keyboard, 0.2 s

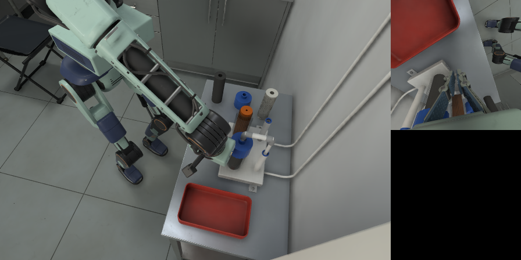R 77 658 327, 16 95 28, -88 0 47, 8. Base. Camera 709, 2 84 54, 100 -2 0

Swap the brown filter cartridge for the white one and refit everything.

> a10 r1 w2 q6 x8
